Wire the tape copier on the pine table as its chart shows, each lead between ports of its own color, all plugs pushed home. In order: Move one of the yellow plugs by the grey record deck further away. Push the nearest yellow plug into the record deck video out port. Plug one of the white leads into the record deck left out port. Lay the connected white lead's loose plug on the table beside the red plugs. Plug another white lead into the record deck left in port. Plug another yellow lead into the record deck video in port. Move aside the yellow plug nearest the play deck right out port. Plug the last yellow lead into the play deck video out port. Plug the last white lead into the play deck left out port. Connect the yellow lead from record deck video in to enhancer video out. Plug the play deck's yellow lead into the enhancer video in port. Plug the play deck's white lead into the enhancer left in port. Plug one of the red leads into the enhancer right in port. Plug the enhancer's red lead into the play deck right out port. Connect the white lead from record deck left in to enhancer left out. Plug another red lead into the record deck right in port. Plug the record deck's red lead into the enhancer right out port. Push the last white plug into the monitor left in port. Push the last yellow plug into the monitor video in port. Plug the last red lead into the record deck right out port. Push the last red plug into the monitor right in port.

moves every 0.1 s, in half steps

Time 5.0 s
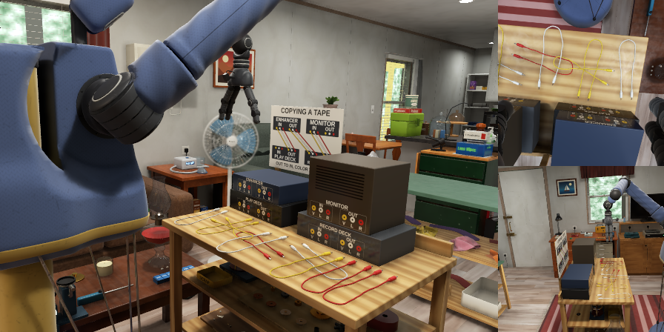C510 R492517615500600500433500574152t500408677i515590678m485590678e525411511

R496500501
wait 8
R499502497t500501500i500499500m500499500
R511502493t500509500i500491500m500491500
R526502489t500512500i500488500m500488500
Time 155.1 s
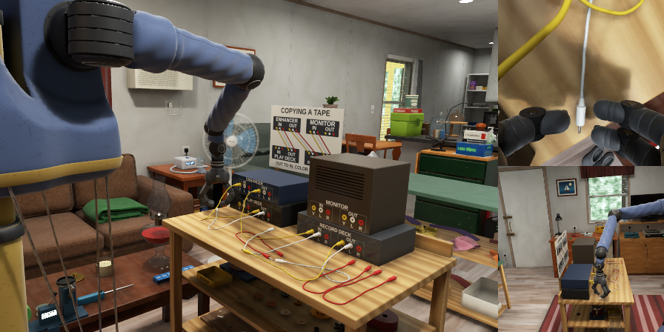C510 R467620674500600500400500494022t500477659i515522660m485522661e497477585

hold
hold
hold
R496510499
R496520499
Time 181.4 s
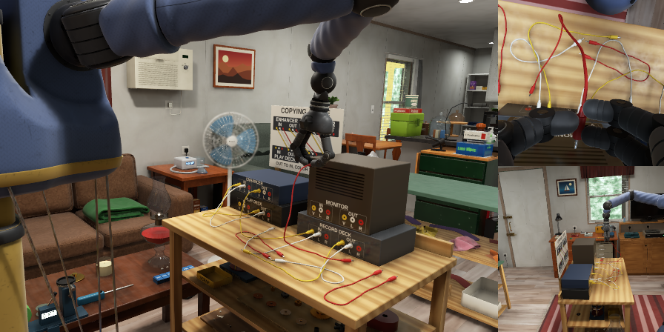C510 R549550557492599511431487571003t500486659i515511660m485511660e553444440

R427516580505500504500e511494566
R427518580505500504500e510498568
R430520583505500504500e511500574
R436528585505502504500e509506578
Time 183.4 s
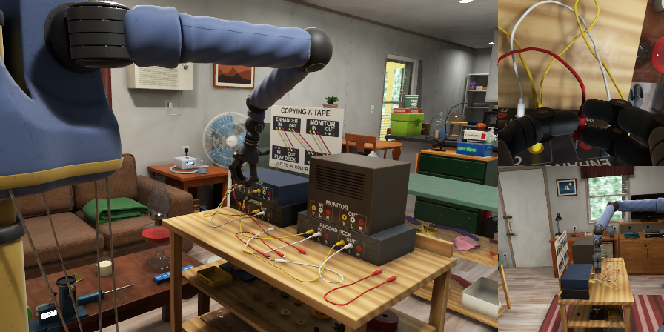C510 R494590652482596522434471570003t500486659i515511660m485511660e542464535

R485542556498498506500e472534556
R505534533498498506500e481526534
R509524513499500504500
R502516501499500502500
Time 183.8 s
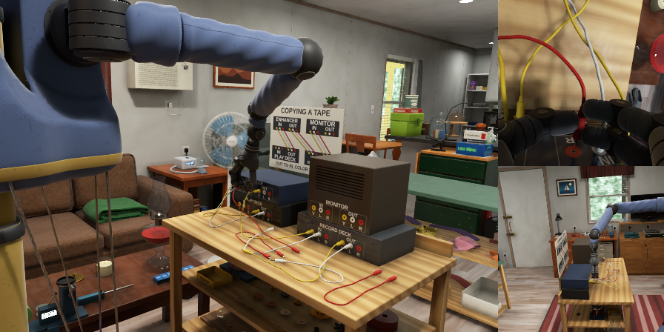C510 R494596658478595520435470570003t500486659i515511660m485511660e537469543

hold
hold
hold
hold
R497500501501500498500
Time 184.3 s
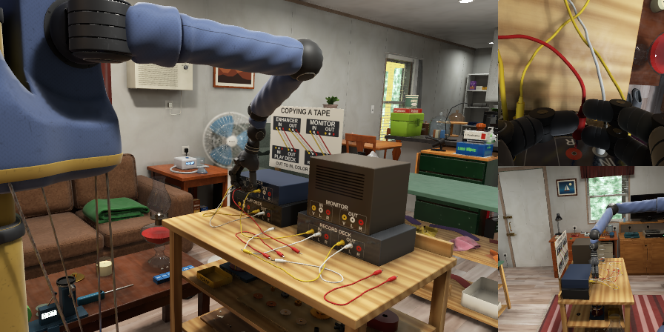C510 R494596658478595520435470569003t500486659i515511660m485511660e537470543

R499500502
R503498503
R507500504
R506500506501502498500
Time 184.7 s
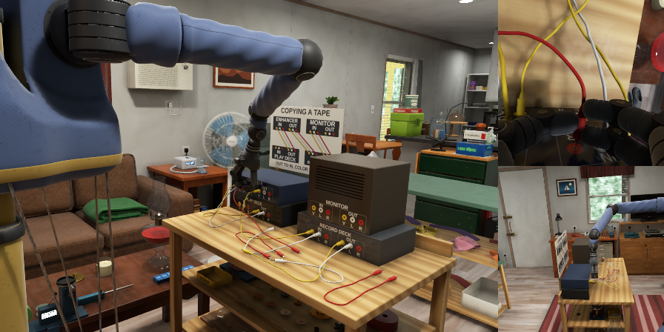C510 R496596659479596520434470569003t500486659i515511660m485511660e537470543

R503500503504504493500
R501498503510504486500
R505496504510504486500
R506496506507504492500
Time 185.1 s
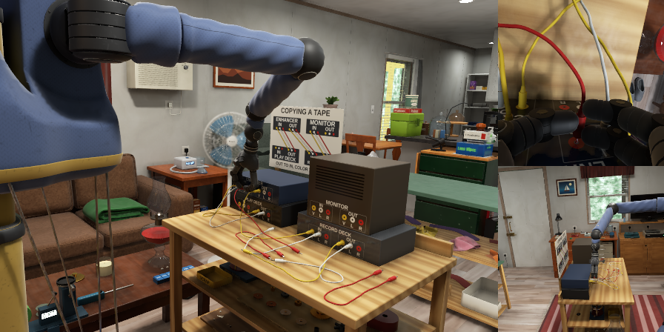C510 R497596660486596526434472570003t500486660i515511660m485511661e538469542

R506498506t500509495i500494497m500492496
hold
hold
R497498501
R496498499t500507495i500496497m500494496
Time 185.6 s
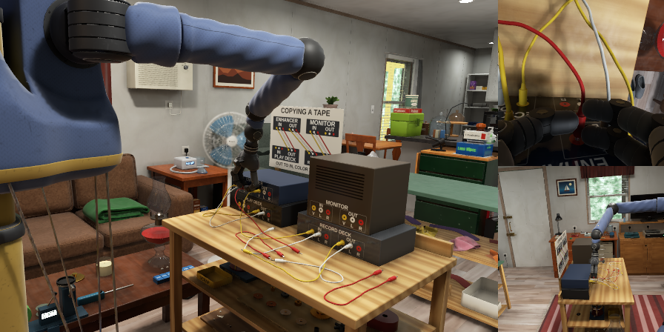C510 R497596660487595527435472570003t500486660i515510660m485511661e538469542

R492504498503502497500t500502497i500501499m500499498
R489508496504506495500t500497499i500505500m500504499
R485512493504508495500t500496500i500506501m500505500
R487512494503508497500t500495500m500506500
